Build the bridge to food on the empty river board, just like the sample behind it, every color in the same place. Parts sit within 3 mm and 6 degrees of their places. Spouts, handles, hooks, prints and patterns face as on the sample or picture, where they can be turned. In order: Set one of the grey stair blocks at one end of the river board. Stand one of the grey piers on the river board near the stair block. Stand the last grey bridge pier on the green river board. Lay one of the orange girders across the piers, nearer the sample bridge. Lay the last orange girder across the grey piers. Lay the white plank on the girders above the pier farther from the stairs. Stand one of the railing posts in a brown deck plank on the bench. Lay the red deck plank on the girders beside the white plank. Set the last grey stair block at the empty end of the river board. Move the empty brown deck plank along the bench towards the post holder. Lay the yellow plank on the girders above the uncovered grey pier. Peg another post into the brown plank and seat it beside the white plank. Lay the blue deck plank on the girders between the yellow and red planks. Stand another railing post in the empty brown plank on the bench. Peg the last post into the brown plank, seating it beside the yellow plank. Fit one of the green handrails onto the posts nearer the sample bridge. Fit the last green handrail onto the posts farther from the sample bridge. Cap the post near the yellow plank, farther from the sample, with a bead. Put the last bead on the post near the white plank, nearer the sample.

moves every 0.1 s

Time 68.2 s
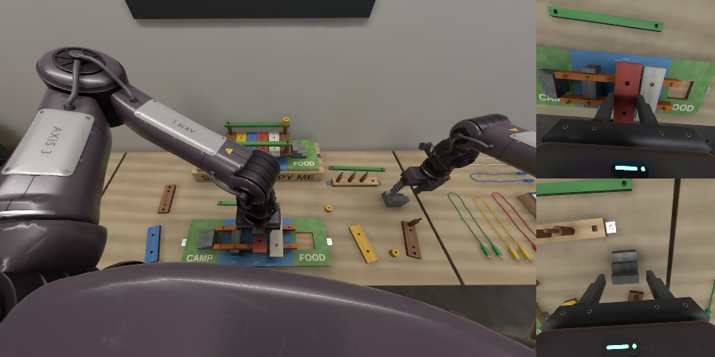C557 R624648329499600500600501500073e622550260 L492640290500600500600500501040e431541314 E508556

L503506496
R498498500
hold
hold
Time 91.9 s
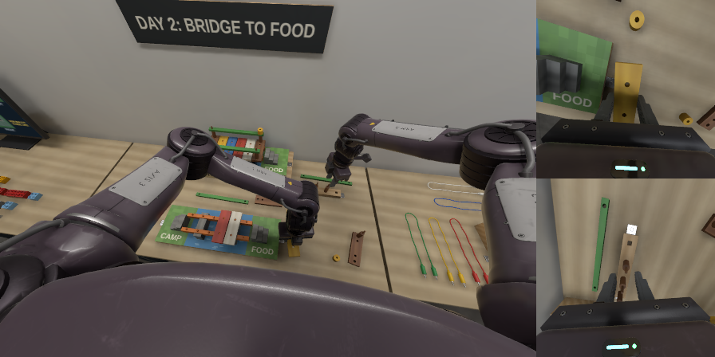C557 R565664351500600500512500401033e591555292 L519675294501600500600499505040e457575310 E508556

L445479508500504501500
L446479507500503501500e449476507
L445479507500503501500
L444481508499504500500
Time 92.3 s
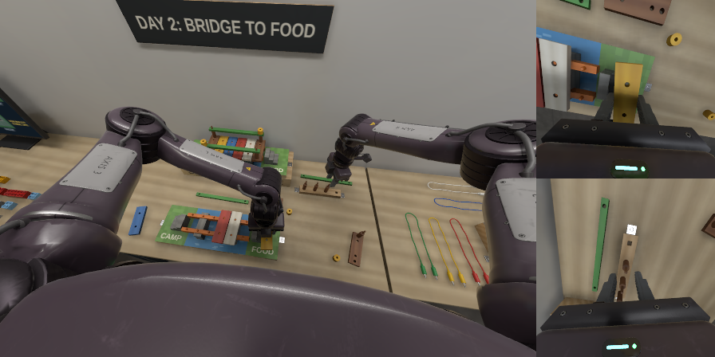C557 R565664351500600500512500401033e591555292 L497667297500600501600500500040e433565313 E508556

L444484508499504500500
L442489508500504500500
L441495508500504501500
L442499508500504501500e448487472
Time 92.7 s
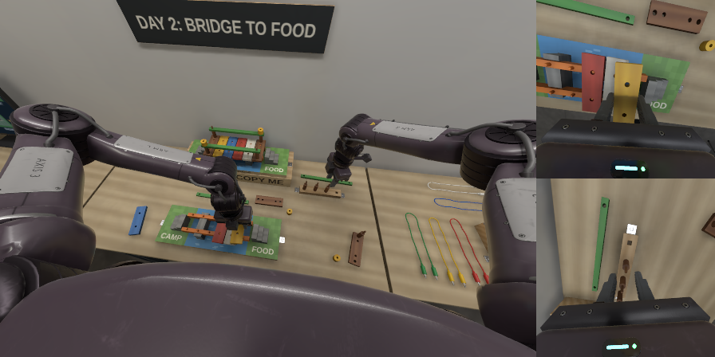C557 R566664351500600500512500401033e591555292 L469662302501600500600499493040e407558305 E508556

L442501509500503500500e450487466
L442502509500503500500e452491461
L444503508501504500500e458502455
L449504507501504501500
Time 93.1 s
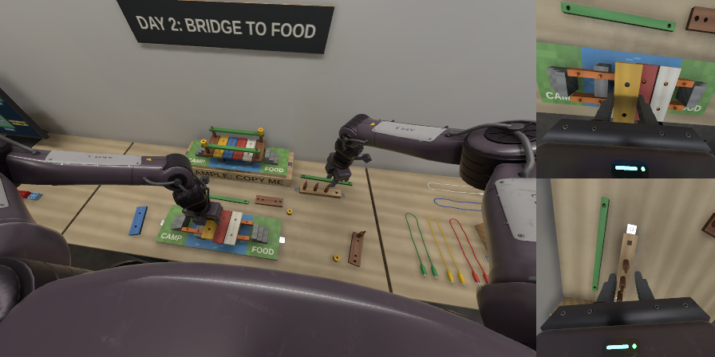C557 R566664351500600500512500401033e591555292 L444663306501600500599499488040e386555287 E508556

L457505505500503501500
L472506504
L486508502
L495505500
